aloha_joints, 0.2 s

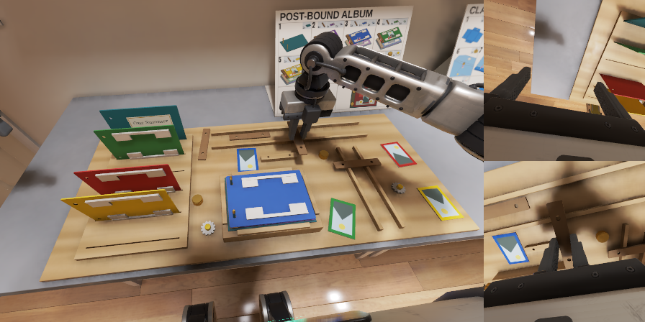R joints 68 40 -70 90 -107 94 46, 489 -205 75, 1 0 -100, 0 -100 0, 21. L joints 106 72 -97 89 -85 99 16, 434 434 215, 0 0 -100, -1 -100 0, 110. Torso joints 397. Base. Head -7 52. Camera 115 -9 463, 61 -8 -79, -12 -99 0
[1.848, 1.259, -1.686, 1.555, -1.485, 1.723, 0.284, 1.00, 1.184, 0.696, -1.229, 1.566, -1.874, 1.649, 0.810, 0.19, 0.397, 0.000, 0.000, 0.000, -0.123, 0.905]

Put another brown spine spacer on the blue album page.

[1.848, 1.259, -1.686, 1.554, -1.485, 1.723, 0.284, 1.00, 1.186, 0.675, -1.225, 1.729, -1.858, 1.710, 0.983, 0.10, 0.397, 0.000, 0.000, 0.000, -0.123, 0.904]
